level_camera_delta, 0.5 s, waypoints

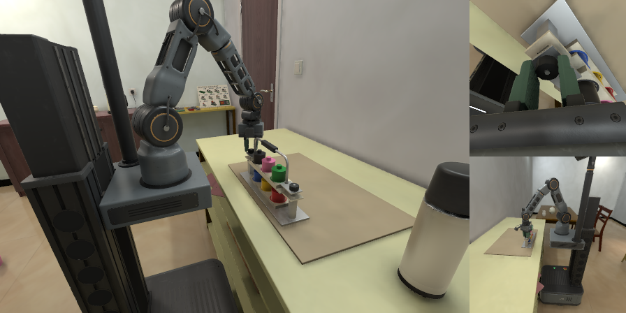R 57 293 820, -1 100 -3, 98 1 -21, 26. Base. Camera 1181, -1 37 93, 100 4 0

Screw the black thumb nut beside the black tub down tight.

R501500500500514500515 B500500500
